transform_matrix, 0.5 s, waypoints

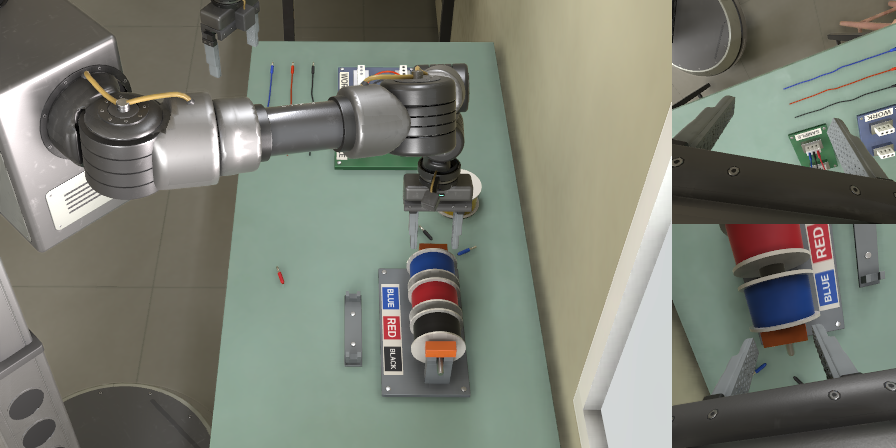R 542 -370 113, -16 -17 -97, -72 70 0, 59. L 523 123 241, 0 0 -100, 98 21 0, 100. Base. Camera -338 -1051 1358, 47 49 -74, 72 -69 0
right matrix: -0.678 -0.718 -0.157 0.542 -0.698 0.696 -0.167 -0.370 0.230 -0.004 -0.973 0.113; gripper: 0.059
left matrix: -0.211 0.978 -0.002 0.523 0.978 0.211 -0.005 0.123 -0.004 -0.003 -1.000 0.241; gripper: 0.100
base: 0.000 0.000 0.000

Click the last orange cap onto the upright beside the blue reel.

right matrix: -0.697 -0.717 -0.001 0.540 -0.717 0.697 -0.005 -0.372 0.004 -0.003 -1.000 0.119; gripper: 0.011
left matrix: -0.202 0.979 0.001 0.522 0.979 0.202 0.001 0.123 0.001 0.002 -1.000 0.242
